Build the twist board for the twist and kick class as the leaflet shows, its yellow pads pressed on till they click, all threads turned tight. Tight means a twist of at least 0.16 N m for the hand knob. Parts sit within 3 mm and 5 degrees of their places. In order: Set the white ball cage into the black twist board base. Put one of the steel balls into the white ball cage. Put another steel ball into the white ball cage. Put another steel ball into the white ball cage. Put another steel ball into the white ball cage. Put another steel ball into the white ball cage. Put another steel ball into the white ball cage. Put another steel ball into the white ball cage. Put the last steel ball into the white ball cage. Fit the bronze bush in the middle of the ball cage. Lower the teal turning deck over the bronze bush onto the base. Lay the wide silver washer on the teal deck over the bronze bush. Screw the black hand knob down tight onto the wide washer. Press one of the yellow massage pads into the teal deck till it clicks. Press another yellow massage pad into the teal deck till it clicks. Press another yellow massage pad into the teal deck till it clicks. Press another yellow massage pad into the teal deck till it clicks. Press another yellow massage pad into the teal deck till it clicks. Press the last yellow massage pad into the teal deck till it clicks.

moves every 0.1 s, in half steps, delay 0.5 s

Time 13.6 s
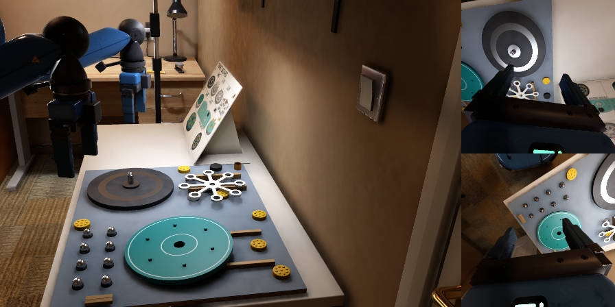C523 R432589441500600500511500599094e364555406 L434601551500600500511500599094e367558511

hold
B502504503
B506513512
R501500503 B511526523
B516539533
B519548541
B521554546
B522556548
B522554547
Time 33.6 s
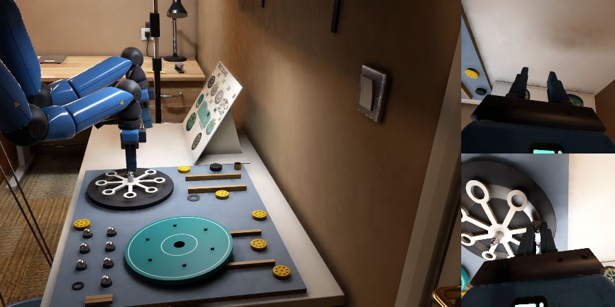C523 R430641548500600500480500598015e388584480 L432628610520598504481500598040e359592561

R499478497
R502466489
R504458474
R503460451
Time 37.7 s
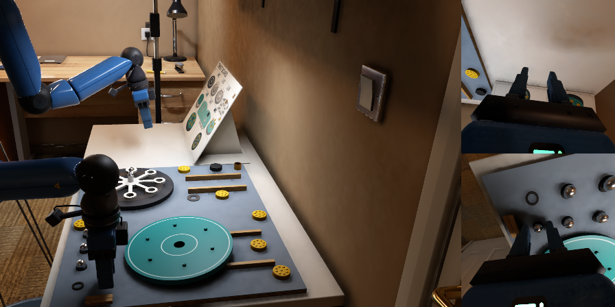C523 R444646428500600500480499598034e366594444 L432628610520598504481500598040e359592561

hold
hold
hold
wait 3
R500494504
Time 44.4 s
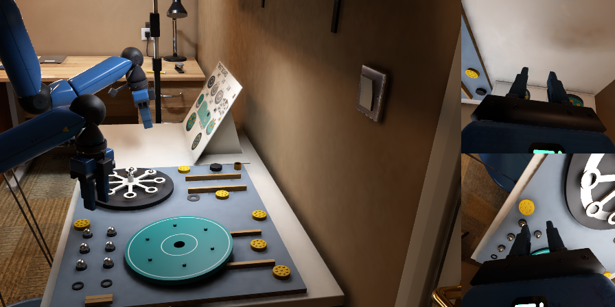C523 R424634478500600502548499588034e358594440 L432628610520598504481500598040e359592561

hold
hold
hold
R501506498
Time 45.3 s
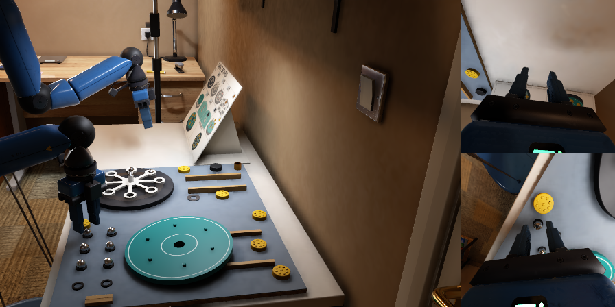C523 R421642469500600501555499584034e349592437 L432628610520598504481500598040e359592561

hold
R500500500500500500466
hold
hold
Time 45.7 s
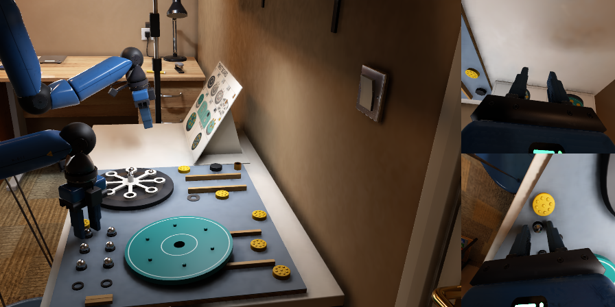C523 R422646469500600500556500583034e349592436 L432628610520598504481500598040e359592561

hold
hold
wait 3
R499494502
R499482506500498500500
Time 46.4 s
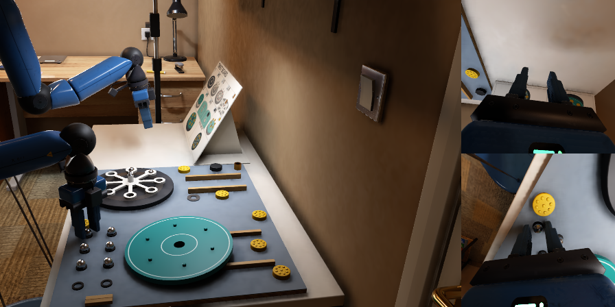C523 R422646469500600500556500583022e349592436 L432628610520598504481500598040e359592561

R497472524500492500500
R497468549500484500500
R497470572502476501500
R496478590501470503500
R494486601501468503500
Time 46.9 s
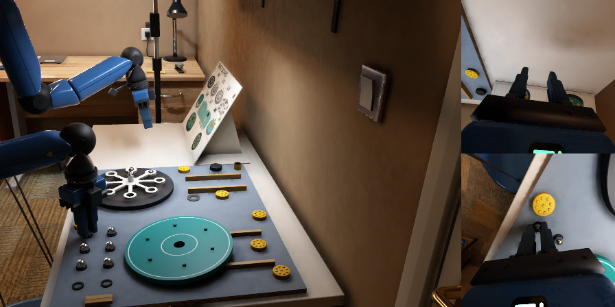C523 R422646469501600500556500583015e349592436 L432628610520598504481500598040e359592561

R494490605502468501500
R493492603502466501500
R493492603502466501500
R494492605502466501500
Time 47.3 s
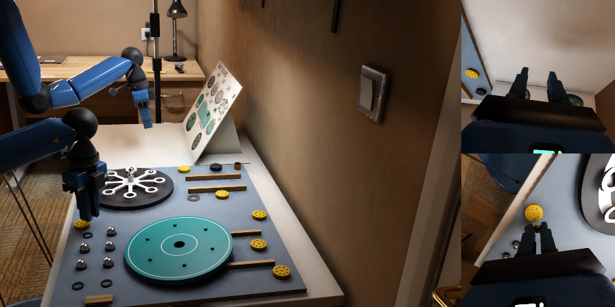C523 R421640477501600500548500588015e354593437 L432628610520598504481500598040e359592561

R494492605502466501500
R496496602503468499500
R495502599503468499500
R495510583500474500500
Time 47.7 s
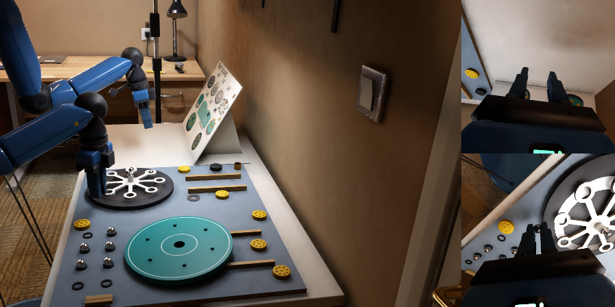C523 R420637502500600500522500598015e366594445 L432628610519598504481500598040e359592561

R496516558500482500500
R499518534502488501500
R500518516
R500514504
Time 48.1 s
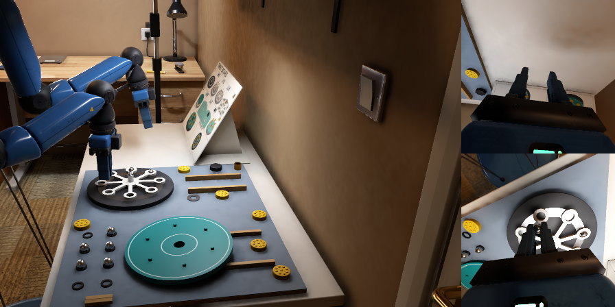C523 R418636525500600500496500600015e375592459 L432628610519598504481500598040e359592561

R500506500501500498500
hold
hold
R500500500500500500519
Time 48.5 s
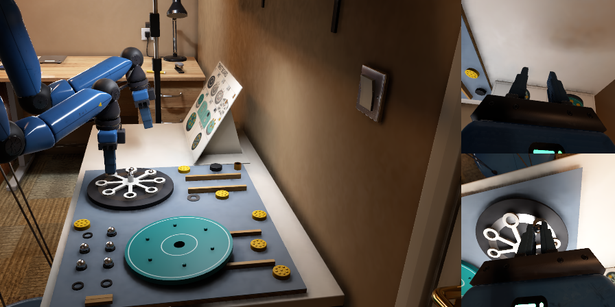C523 R417639539499600500481500598015e379590469 L432628610520598504481500598040e359592561

hold
hold
hold
hold
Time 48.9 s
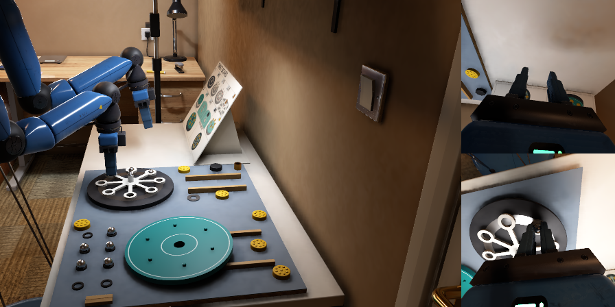C523 R417641540500600501480499598015e379590469 L432628610520598504481500598040e359592561

hold
R499498497
R501490494
R504480486
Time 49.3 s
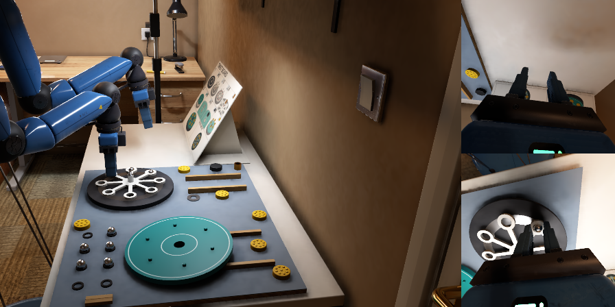C523 R417641540500600501480499598031e379590469 L432628610520598504481500598040e359592561

R508478463
R514482436
R521490417
R524496405
R524500400
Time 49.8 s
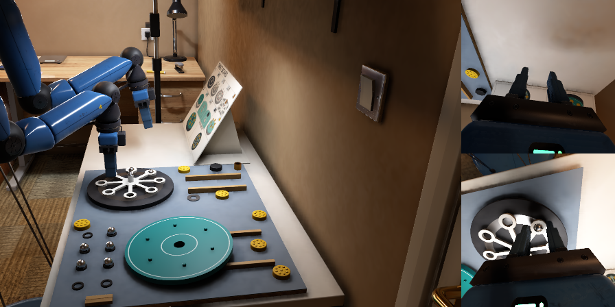C523 R417640539500600501480499598034e379590469 L432628610520598504481500598040e359592561

R525502399
R524502400
R524502400
R525502399
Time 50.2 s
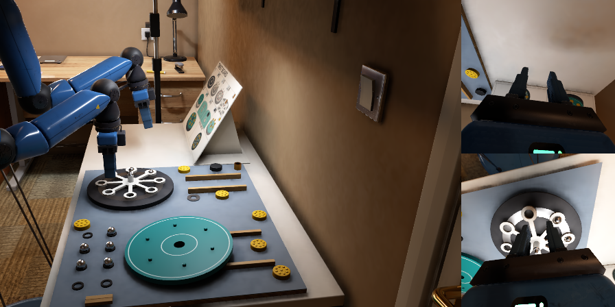C523 R420636529500600501480499598034e377592461 L432628610520598504481500598040e359592561

R525502399
R525502399
R527502400
R527502400
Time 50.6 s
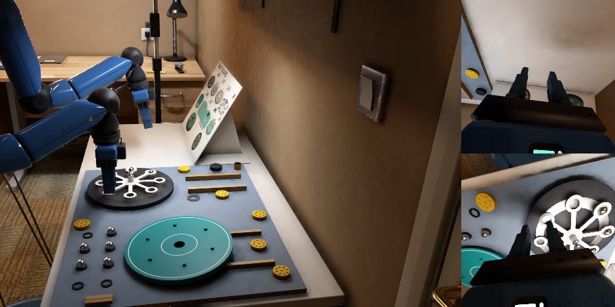C523 R425636507500600501480499598034e370594449 L432628610520598504481500598040e359592561

R527502400
R525502399
R526504401
R523510409
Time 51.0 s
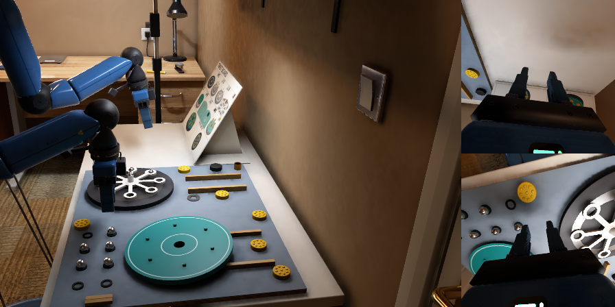C523 R431637482499600501480499598034e363594443 L432628610520598504481500598040e359592561

R520516426
R514520453
R507520476
R503512490
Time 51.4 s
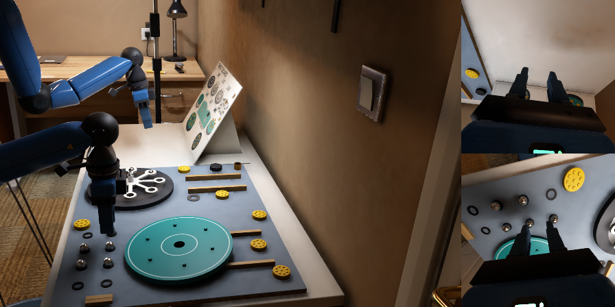C523 R436637463500600501480498598034e360594443 L432628610520598504481500598040e359592561

hold
hold
R500500500
R500502500
